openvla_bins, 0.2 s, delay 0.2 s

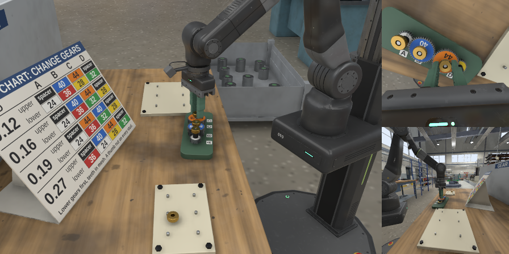R 19 -45 992, -1 86 51, -52 -44 73, 23. Camera 529, 0 -86 -50

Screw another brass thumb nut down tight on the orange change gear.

128 128 128 128 128 128 89
